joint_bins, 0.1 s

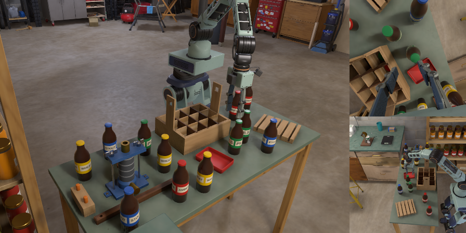R joints 19 44 -22 81 18 58 -118, 511 -320 208, 0 0 -100, 96 -29 0, 58. Torso joints 432. Base. Camera 1082 -1294 779, -60 63 -49, 71 70 5

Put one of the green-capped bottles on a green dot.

125 131 125 121 130 132 120 107 128 128 128 128
